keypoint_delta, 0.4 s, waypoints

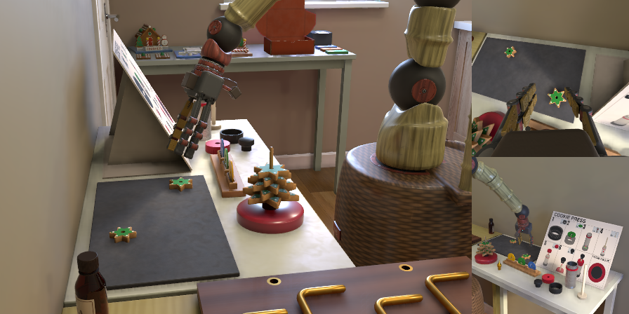R -131 397 1183, -38 87 -31, -46 12 88, 66. Camera 512, 0 34 94, 100 0 0

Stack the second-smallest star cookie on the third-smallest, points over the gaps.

R499563510498502502500500503
